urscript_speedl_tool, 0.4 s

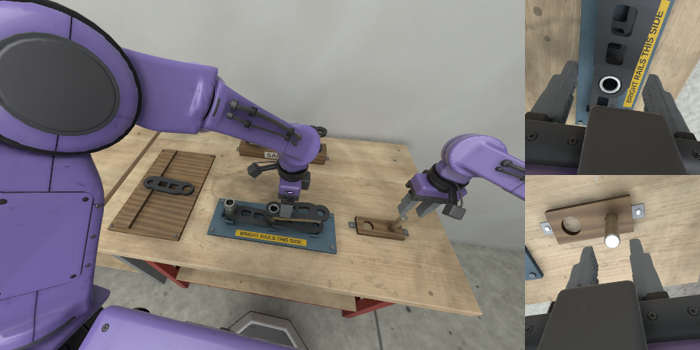R 408 484 284, 1 100 -1, 99 -1 -15, 38. L 67 477 310, 0 100 0, -15 0 -99, 74. Base. Head 11 50. Camera 602, 0 76 65, 100 0 0

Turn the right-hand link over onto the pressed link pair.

speedl(in_tool([0.000, 0.000, 0.000, 0.00, 0.00, 0.00]), a=5) # right
rq_move(153) # right
speedl(in_tool([-0.166, -0.031, -0.002, -0.01, 0.01, -1.01]), a=5) # left
rq_move(55) # left
set_base([0.000, 0.000, 0.000])
set_head([0.00, 0.00])
